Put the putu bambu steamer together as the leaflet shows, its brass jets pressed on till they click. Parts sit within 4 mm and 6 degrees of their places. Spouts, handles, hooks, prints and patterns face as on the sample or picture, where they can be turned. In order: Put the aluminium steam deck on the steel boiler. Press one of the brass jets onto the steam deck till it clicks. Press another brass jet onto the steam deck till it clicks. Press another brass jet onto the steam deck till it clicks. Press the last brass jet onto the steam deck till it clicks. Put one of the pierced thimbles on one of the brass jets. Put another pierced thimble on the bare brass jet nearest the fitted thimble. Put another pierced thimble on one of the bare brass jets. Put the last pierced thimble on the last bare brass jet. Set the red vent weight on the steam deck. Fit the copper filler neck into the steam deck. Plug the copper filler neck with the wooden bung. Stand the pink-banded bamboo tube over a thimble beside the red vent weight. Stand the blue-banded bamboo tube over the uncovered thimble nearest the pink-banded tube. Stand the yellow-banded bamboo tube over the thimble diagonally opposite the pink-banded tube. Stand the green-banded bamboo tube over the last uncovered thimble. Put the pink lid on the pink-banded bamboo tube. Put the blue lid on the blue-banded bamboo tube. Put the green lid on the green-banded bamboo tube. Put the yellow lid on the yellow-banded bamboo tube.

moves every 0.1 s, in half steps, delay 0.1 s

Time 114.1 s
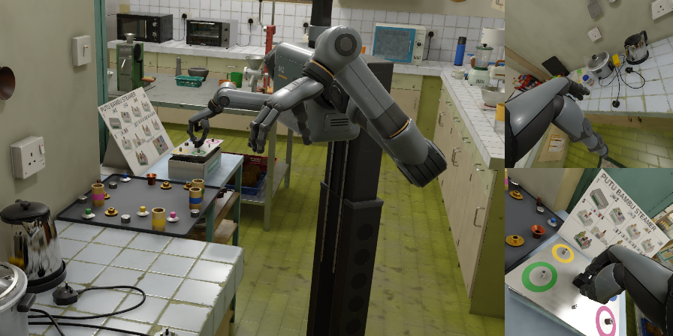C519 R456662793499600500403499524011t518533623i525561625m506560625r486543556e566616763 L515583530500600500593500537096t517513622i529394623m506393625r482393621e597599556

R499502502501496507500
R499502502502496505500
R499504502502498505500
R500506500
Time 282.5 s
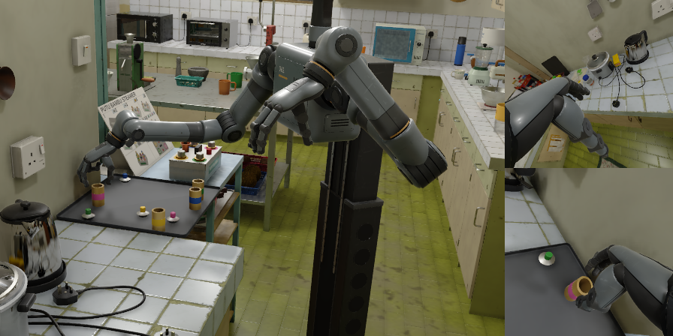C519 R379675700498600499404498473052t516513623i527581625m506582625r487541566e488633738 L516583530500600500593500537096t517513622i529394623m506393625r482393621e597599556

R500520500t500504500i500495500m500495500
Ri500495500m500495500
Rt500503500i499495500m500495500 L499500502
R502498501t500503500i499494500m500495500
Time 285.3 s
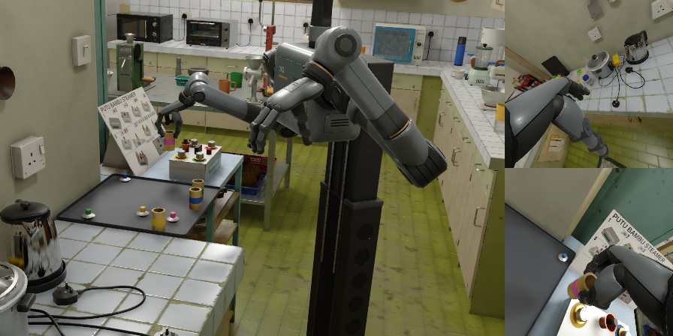C519 R433649768498600500404498529032t516521623i526569624m506571624r486543556e541632758 L515583530500600500593500537096t517513622i529394623m506393625r482393621e597599556

R565488582500522500500
R566490580500520500500
R566492580501520498500
R566494580501520498500
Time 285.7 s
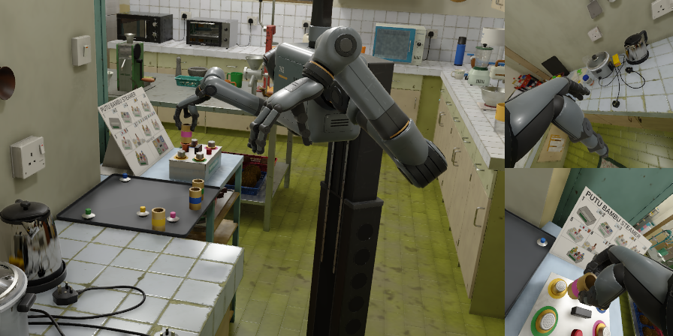C519 R447646785498600500410498544032t516521623i526569624m506571624r486543556e552630757 L515583530500600500593500537096t517513622i529394623m506393625r482393621e597599556

R567500583500520500500
R564506580500520500500
R553512564500516500500
R539516547502512501500
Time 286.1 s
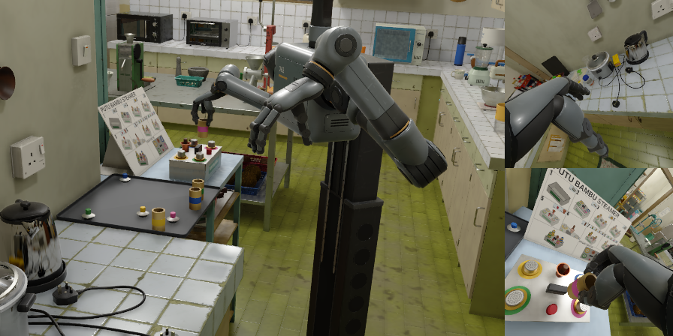C519 R461646803498600500418499557032t516521623i526569624m506571624r486543556e560627755 L515583530500600500593500537096t517513622i529394623m506393625r482393621e597599556

R525520528501508498500 L501500498
R514518517501504498500
R508514508
R503510503502502501500
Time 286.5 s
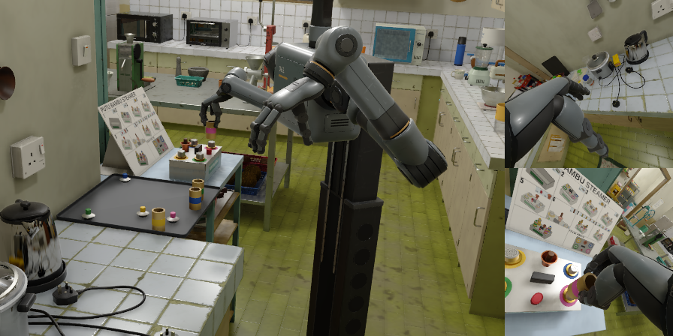C519 R467650811499600500421499562032t516521623i526569624m506571624r486543556e562626753 L516583530500600500593500537096t517513622i529394623m506393625r482393621e597599556

hold
R498502499500500500500
R500500500 L499500502
hold
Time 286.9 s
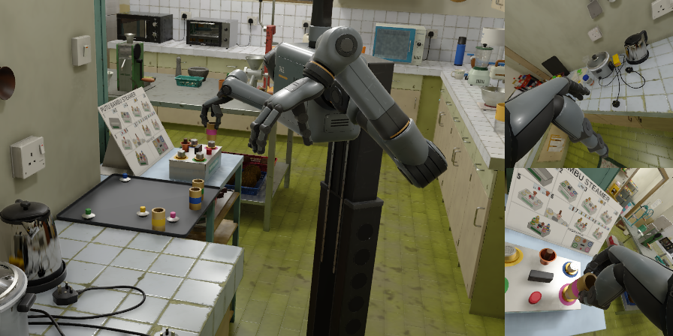C519 R468651811498600501422498562032t516521623i526569624m506571624r486543556e563627752 L516583530500600500593500537096t517513622i529394623m506393625r482393621e597599556

hold
hold
hold
R501502498501500498500
R499506497503500497500
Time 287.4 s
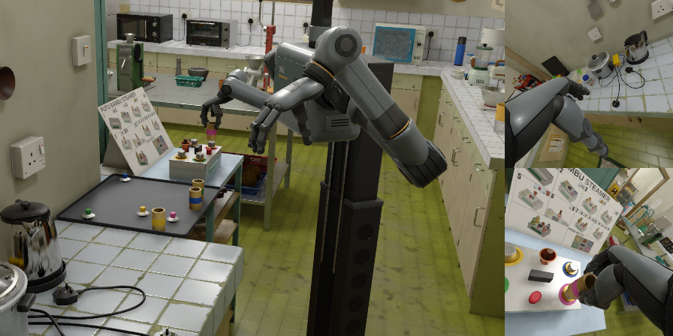C519 R468651811499600501422498562032t516521623i526569624m506571624r486543556e563627752 L516583530500600500593500537096t517513622i529394623m506393625r482393621e597599556

R499510497505500498500
R499512497
R501512498501500498500
R500510500
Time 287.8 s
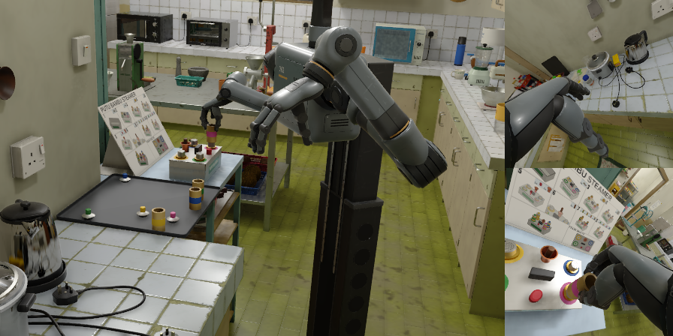C519 R468653811500600503422498562032t516521623i526569624m506571624r486543556e563627751 L516583530500600500593500537096t517513622i529394623m506393625r482393621e597599556

R498510499
R498512499
R498512499
R500510500
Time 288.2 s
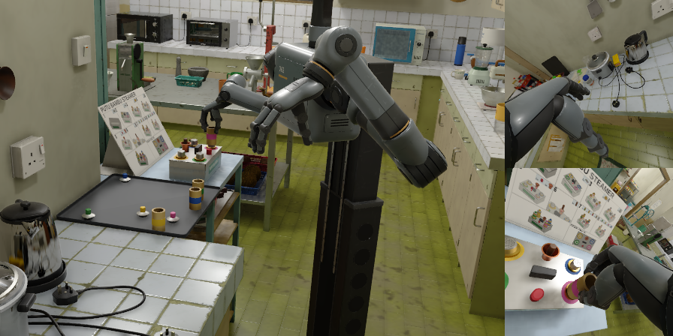C519 R468656811501600503422499562032t516521623i526569624m506571624r486543556e563628751 L516583530500600500593500537096t517513622i529394623m506393625r482393621e597599556

R500510500
R500512500
R500510500
hold
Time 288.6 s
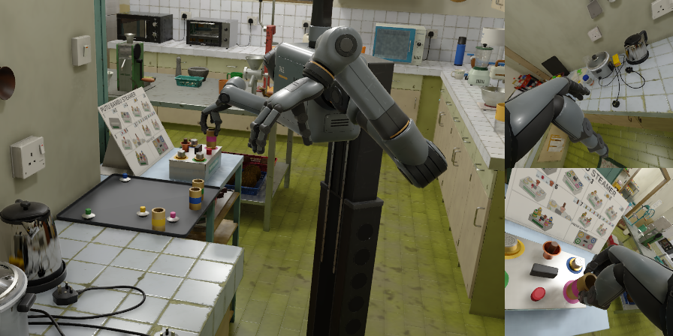C519 R467658811501600503422499562032t516521623i526569624m506571624r486543556e562628750 L516583530500600500593500537096t517513622i529394623m506393625r482393621e597599556

hold
Rt501509498i500496499m500495498
Rt500499500i500499500m500499500
Ri500501500m500501500
Rt500499500i500502500m500502500
Rt500499500i500503500m500503500
Rt500498500i500503500m500503500
Rt500492500i501510500m500508500r500499504
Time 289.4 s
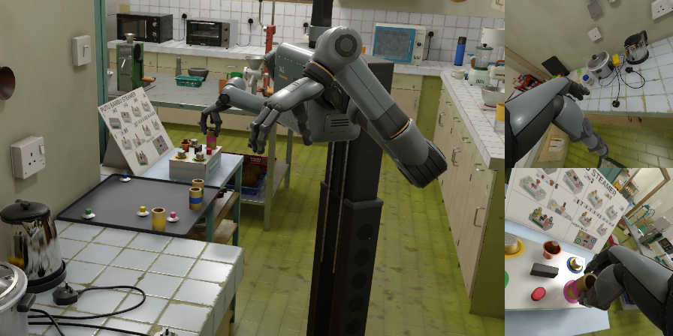C519 R467659811501600503422499562037t516519623i526571625m506573624r486543556e562628750 L516583530500600500593500537096t517513622i529394623m506393625r482393621e597599556

Ri501511500m500509500r500499505
Rt501494500r500499505
Rr500499505
Rr500499505
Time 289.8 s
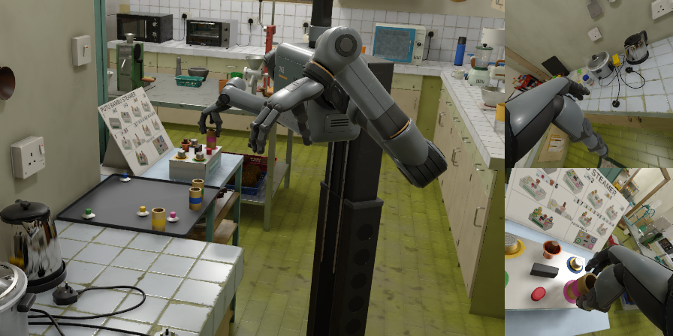C519 R467659811501600503422499562054t516511623i527582625m506582624r487542561e562628750 L516583530500600500593500537096t517513622i529394623m506393625r482393621e597599556

Rr500499504
R500488500
R500468500r500500501
R487452499500494500500
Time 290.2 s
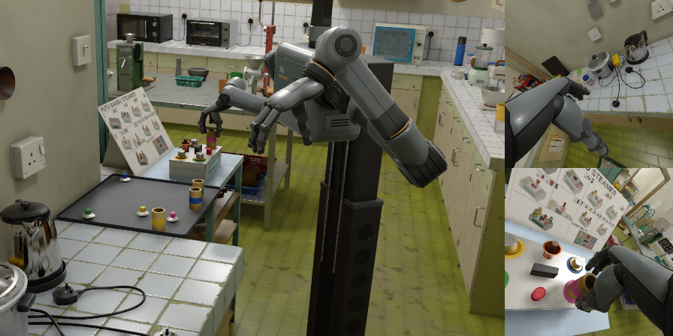C519 R467658811501600503422499562056t517510623i527583625m506583624r487540566e562628750 L516583530500600500593500537096t517513622i529394623m506393625r482393621e597599556

R467448495500486500500
R458456482500476500500
R460470461500466500500 L500500500
R469486445500462500500
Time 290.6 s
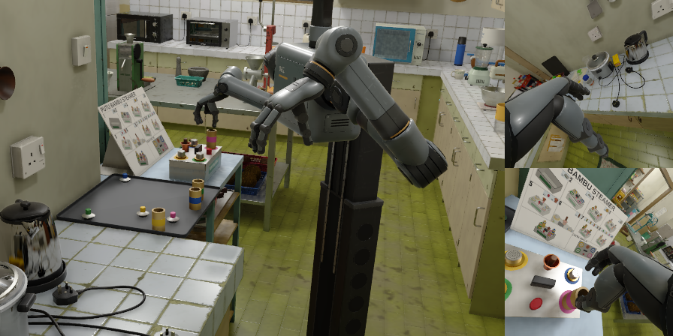C519 R462648809500600504416498554056t517510623i527583625m506583624r487540566e560626757 L516583530500600500593500537096t517513622i529394623m506393625r482393621e597599556

R479492439500464500500 L501500498
R485498435498464499500
R486502431498462499500
R486504431498462499500
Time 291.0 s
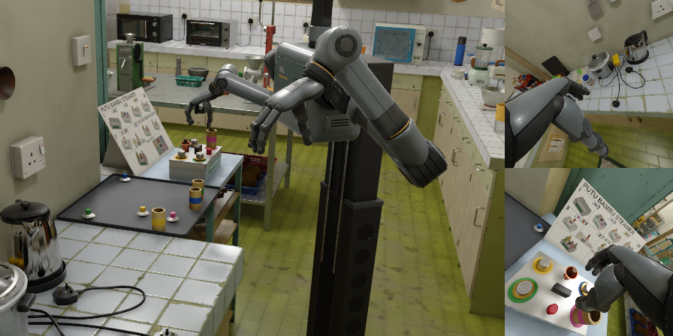C519 R457645795500600504404499528056t517510623i527583625m506583624r487540566e561623759 L516583530500600500593500537096t517513622i529394623m506393625r482393621e597599556

R487506429498462499500
R490508428498464499500
R490508426498464499500
R493508425498462499500 L500500500
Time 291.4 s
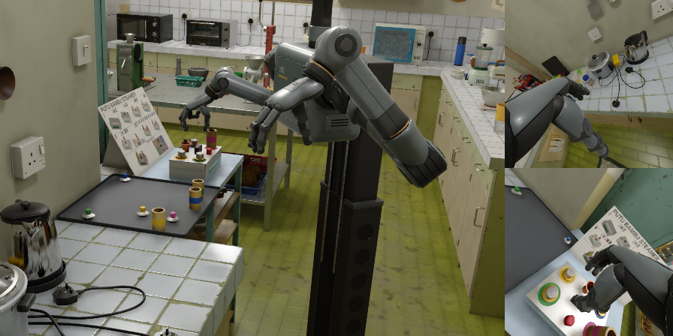C519 R454647780500600503400500500056t517510623i527583625m506583624r487540566e562622760 L516583530500600500593500537096t517513622i529394623m506393625r482393621e597599556

R494512423498462499500
R494514423498464499500
R494514423498462499500
R496514422497462501500
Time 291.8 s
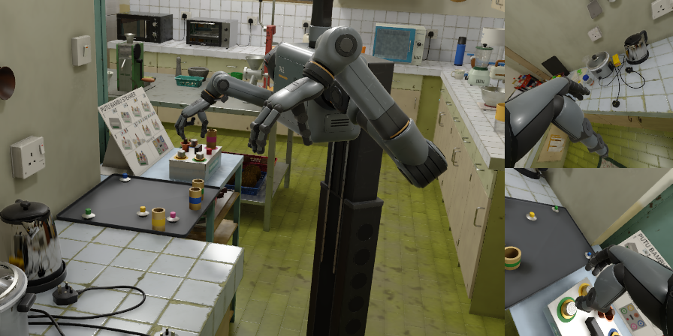C519 R452649763499600503404500472056t517510623i527583625m506583624r487540566e562621762 L516583530500600500593500537096t517513622i529394623m506393625r482393621e597599556

R499516421497462501500
R500518419498464499500
R501520418498464499500
R501522416498462499500
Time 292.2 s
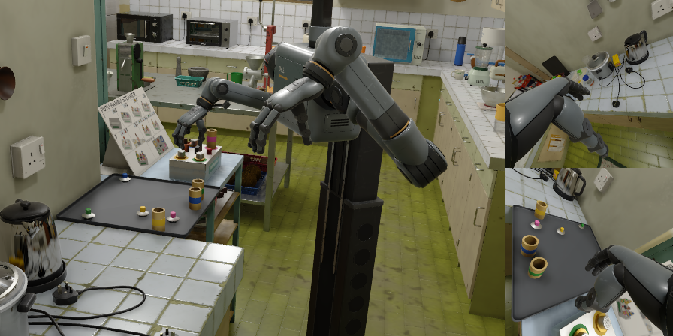C519 R452653746499600502416500446056t517510623i527583625m506583624r487540566e559620764 L516583530500600500593500537096t517513622i529394623m506393625r482393621e597599556

R502524414498462499500
R507526414498462499500e470512504
R509530413497462501500
R514534412497464501500
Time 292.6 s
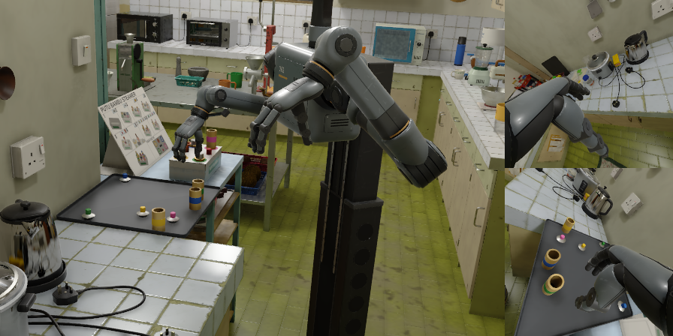C519 R453658727499600501435500424056t517510623i527583625m506583624r487540566e553622766 L515583530500600500593500537096t517513622i529394623m506393625r482393621e597599556

R517536414498468499500
R519534425498474499500
R519530445498482499500
R518524462498490499500
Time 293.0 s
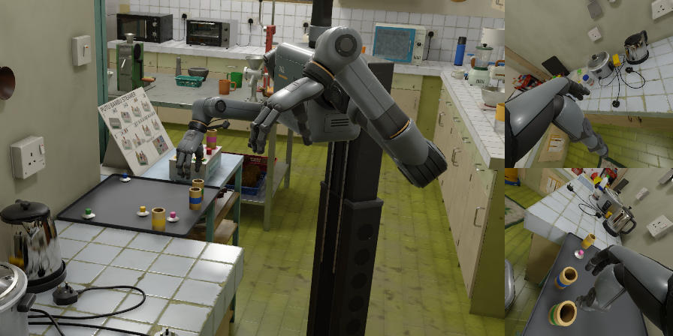C519 R456666708499600500455500411056t517510623i527583625m506583624r487541566e546625767 L515583530500600500593500537096t517513622i529394623m506393625r482393621e597599556

R515518476499494502500
R512514483
R508510491
R506506496
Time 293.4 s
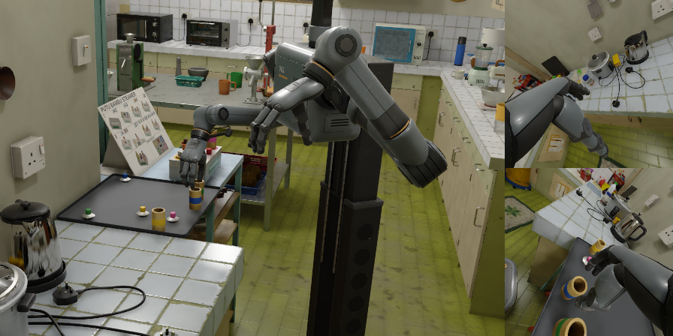C519 R460670702498600500460499408056t517510623i527583625m506583624r487541566e547625766 L516583530500600500593500537096t517513622i529394623m506393625r482393621e597599556

hold
hold
R500500500
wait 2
R500516500498500499500t500506500i500495500m500495500
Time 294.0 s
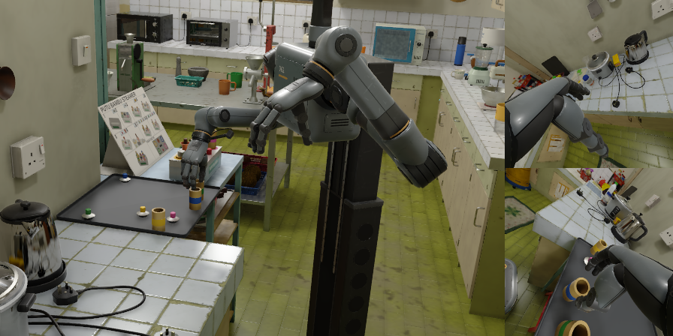C519 R461671701498600500460499408056t517510623i527583625m506583624r487541566e547625765 L516583530500600500593500537096t517513622i529394623m506393625r482393621e597599556

R499534502
R499540502499500497500i500495500
R500532500t500504500i500495500m500495500e503508488
R500518500t500504500i500495500m500495500e505506489
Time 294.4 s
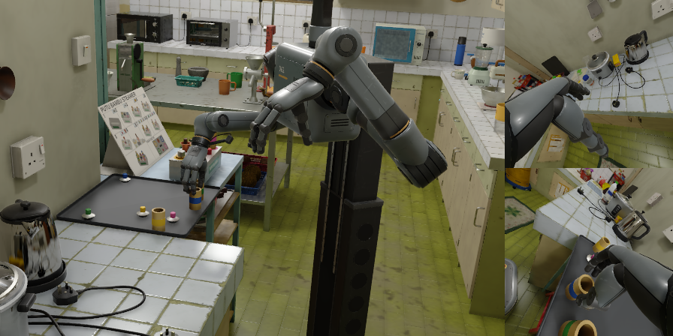C519 R460677702499600499460499408046t517515623i526578625m506578624r487541566e547626765 L516583530500600500593500537096t517513622i529394623m506393625r482393621e597599556

Ri500495500e503502497
R500500500t500504500i500495500m500495500
Ri500495500m500496500
Rt500504500i500495500m500495500
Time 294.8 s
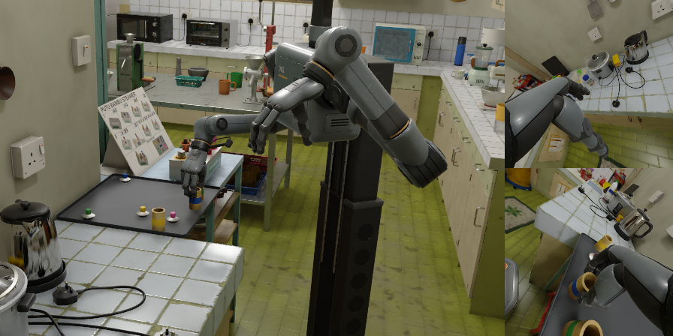C519 R461679702500600499460499408037t517519623i526572625m506573624r487541566e548627763 L516583530500600500593500537096t517513622i529394623m506393625r482393621e597599556

Rt500499500i500500501m500499500
Rt500507499i500498499m500498499
R499498502t501514497i500495498m500495498r500500497
R492488509t501520496i499491498m500492498
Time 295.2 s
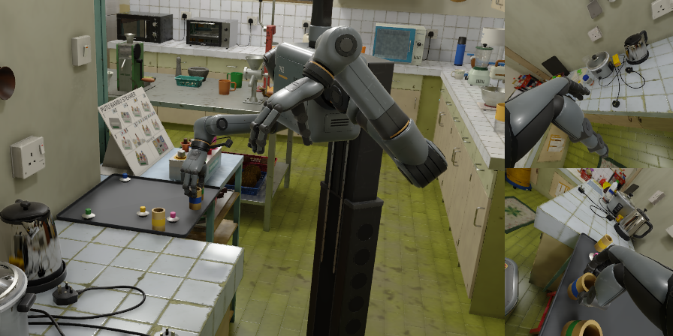C519 R461679702500600499460499408034t517520623i526570625m506571624r487541566e548627763 L516583530500600500593500537096t517513622i529394623m506393625r482393621e597599556

R480474522500502500500t501518496m500492497r500500497
R463464545500506500500i499491498m500490497r500500497
R450458566500510500500t502517496i499490498r500500497
R449456578500514500500
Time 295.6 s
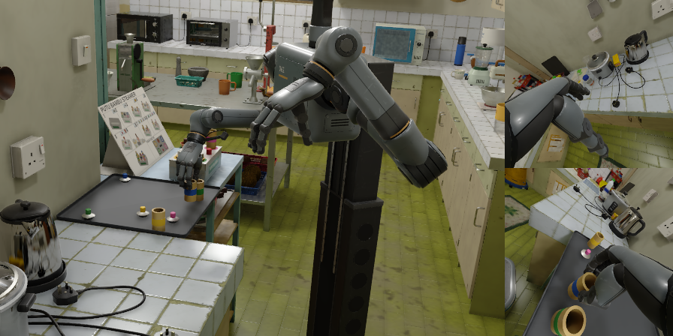C519 R455673709499600499457498410032t517522623i526569625m506571624r487541562e545626766 L516583530500600500593500537096t517513622i529394623m506393625r482393621e597599556

R452454586500520500500i499491498r500500497
R456454592500524500500e493494510
R460458594500528500500
R466460594502532501500r500501498
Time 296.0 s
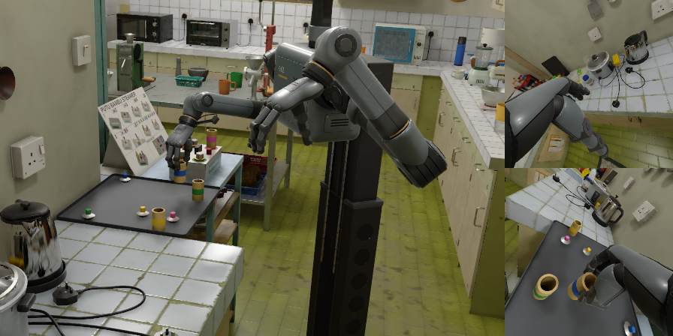C519 R444663728499600498444498417032t517521623i526569625m506571624r487541559e542624769 L515583530500600500593500537096t517513622i529394623m506393625r482393621e597599556

R470460596503536499500
R474462596501538498500
R479466595500538500500r500501499
R483470591502538501500
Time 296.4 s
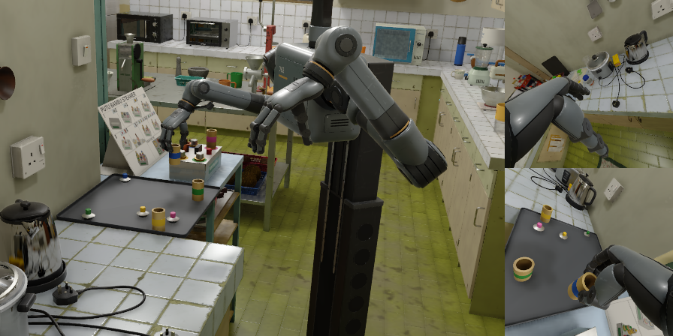C519 R438655748499600498423499436032t517521623i526569625m506571624r487542557e542622771 L515583530500600500593500537096t517513622i529394623m506393625r482393621e597599556

R486472588502538501500
R488474584502538501500
R491476581502538501500
R493478577502536501500
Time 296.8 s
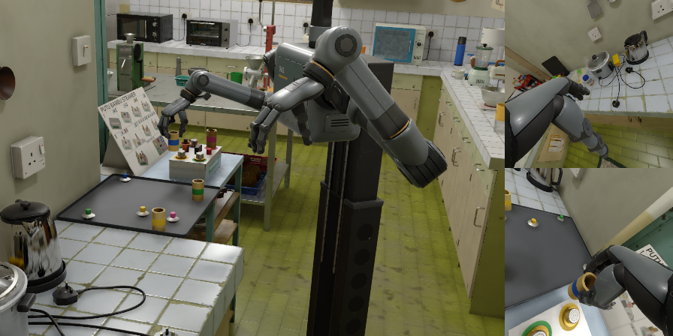C519 R435649767499600499408498460032t517521623i526569625m506571624r486542557e543621772 L516583530500600500593500537096t517513622i529394623m506393625r482393621e597599556

R495480576500538500500
R498480575501538498500
R501482574503538499500
R504484571502538501500
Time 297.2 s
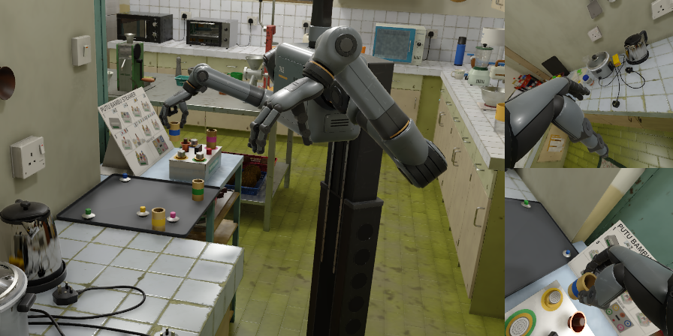C519 R434644784499600499401499488032t517521623i526569625m506571624r486542557e542621772 L515583530500600500593500537096t517513622i529394623m506393625r482393621e597599556

R506488568502536501500
R506490566502536501500
R509492565500538500500
R513496562500538500500
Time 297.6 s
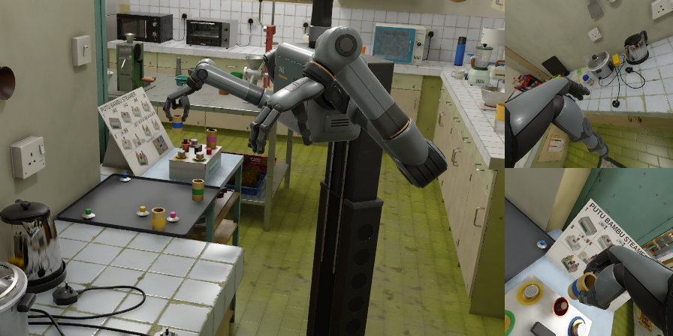C519 R435641800498600500401499516032t517521623i526569625m506571624r486542557e541621772 L516583530500600500593500537096t517513622i529394623m506393625r482393621e597599556

R516498559502538501500
R522502555502538501500
R525508548503538499500
R531518539501534498500
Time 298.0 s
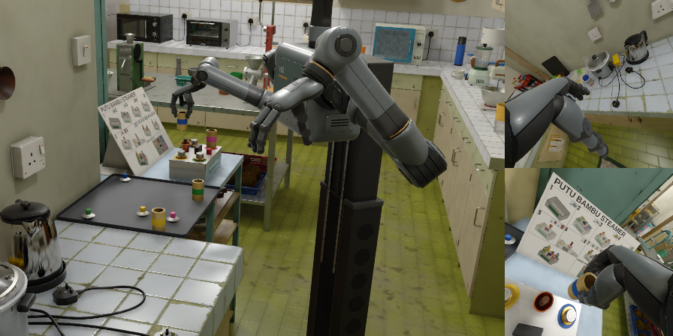C519 R439642812498600500410498544032t517521623i526569625m506571624r486542557e541622771 L515583530500600500593500537096t517513622i529394623m506393625r482393621e597599556

R535524526500528500500
R534526512502522501500
R529524499502514501500
R525524491
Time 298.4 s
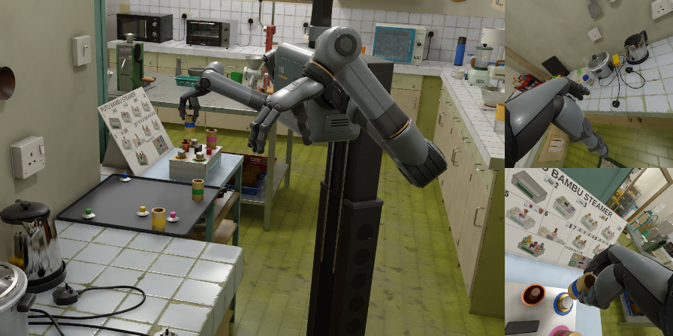C519 R446647817498600501421498561032t517521623i526569625m506571624r486542557e544625767 L515583530500600500593500537096t517513622i529394623m506393625r482393621e597599556

R520520489501502498500
R513514490
R507510494 L500500500
hold
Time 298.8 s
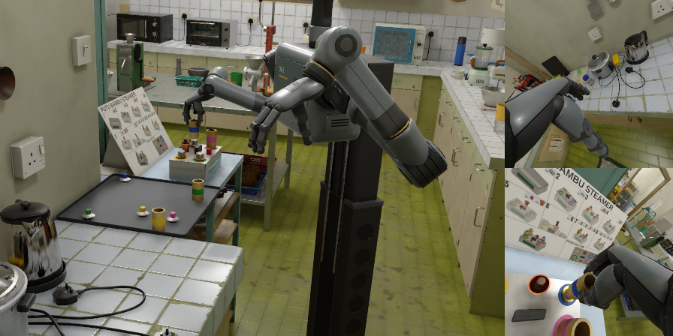C519 R450651815499600501422498562032t517521623i526569625m506571624r486542557e548626764 L516583530500600500593500537096t517513622i529394623m506393625r482393621e597599556

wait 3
R502500501
hold
hold
R500500500499502502500
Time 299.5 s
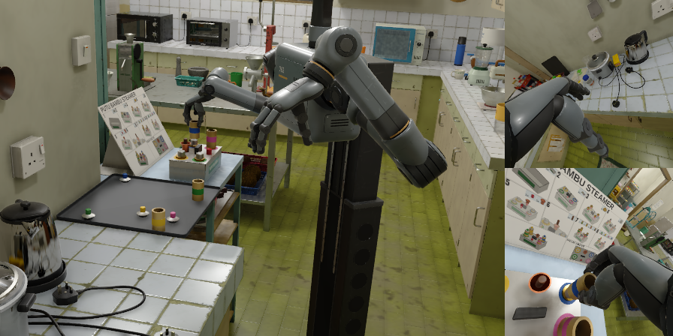C519 R450651815499600501422499562032t517521623i526569625m506571624r486542557e549627763 L516583530500600500593500537096t517513622i529394623m506393625r482393621e597599556

hold
R498498499500500500500
hold
R500500500
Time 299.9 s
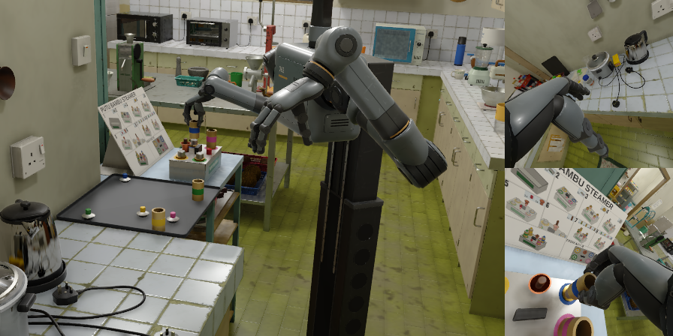C519 R450651815498600501422498563032t517521623i526569625m506571624r486542557e549627763 L516583530500600500593500537096t517513622i529394623m506393625r482393621e597599556

R500506500
R500510500499500502500
R500510500
R500512500
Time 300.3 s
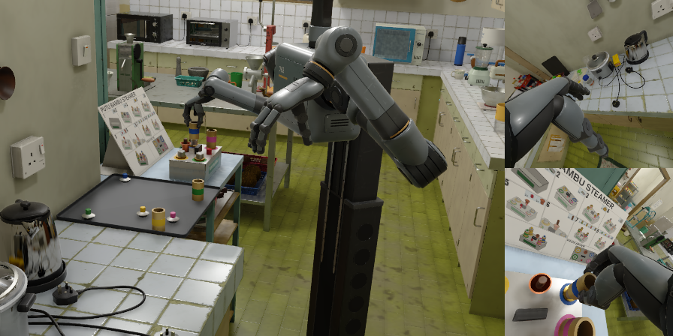C519 R450652815498600500422498562032t517521623i526569625m506571624r486542557e549627763 L516583530500600500593500537096t517513622i529394623m506393625r482393621e597599556

R500512500
R498512499
R498510499
R500510500
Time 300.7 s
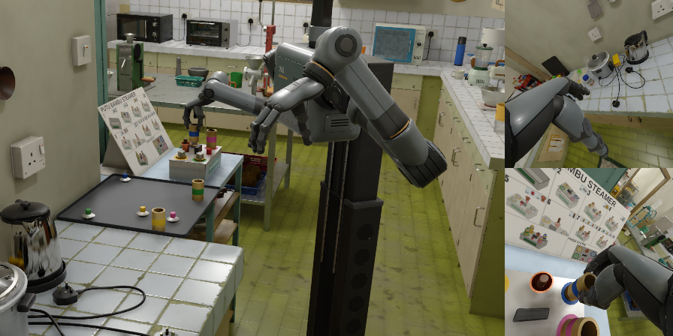C519 R450655815498600500422498562032t517521623i526569625m506571624r486542557e549628762 L516583530500600500593500537096t517513622i529394623m506393625r482393621e597599556

R500510500
R500510500
R500510500
R500510500
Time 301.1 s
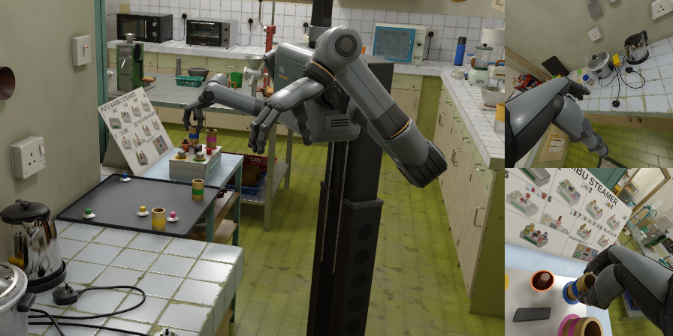C519 R450657815498600500422498563032t517521623i526569625m506571624r486542557e549628761 L516583530500600500593500537096t517513622i529394623m506393625r482393621e597599556

R500506500
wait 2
Rt501509499i500496499m500495499
Rt500499500i500499500m500499500
Ri500501500m500501500
R500502500t500499500i500502500m500502500
Rt500499500i500503500m500503500
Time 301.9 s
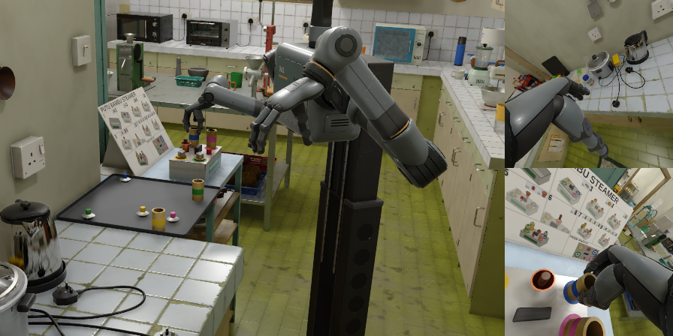C519 R450658815498600500422498563035t517519624i526570625m506572625r486542557e549628761 L516583530500600500593500537096t517513622i529394623m506393625r482393621e597599556

Rt500498500i500503500m500503500
Rt500492500i501510500m500508500r500499504
Rt500492500i501510500m500508500r500499505
Rm500507500r500499505
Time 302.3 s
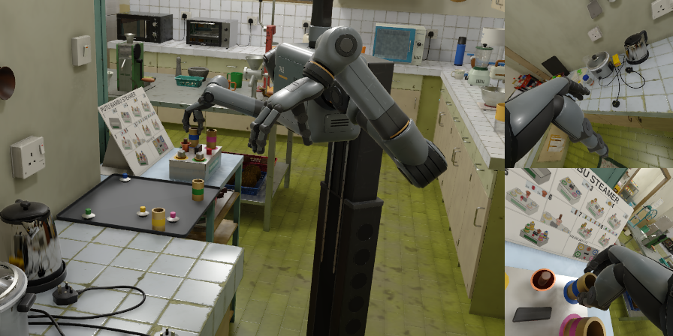C519 R450658815498600500422498563042t517517624i526575625m506576625r487542557e549629761 L516583530500600500593500537096t517513622i529394623m506393625r482393621e597599556

Rr500499505
Rr500499505
hold
R500488500
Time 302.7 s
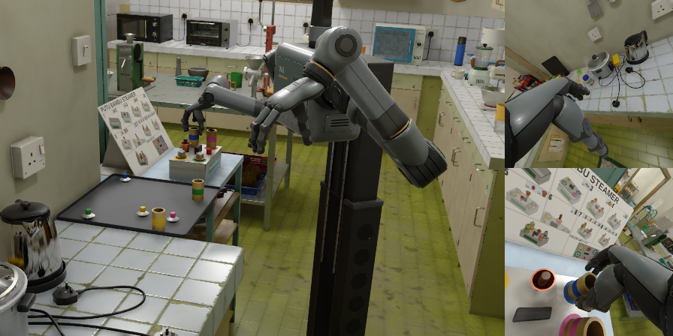C519 R450658815498600500422498563055t517511623i527582625m506583625r487540564e549629761 L516583530500600500593500537096t517513622i529394623m506393625r482393621e597599556

R500468500r500500501
R482458492500496500500
R453460478500492500500
R435472453500484500500 L500500500
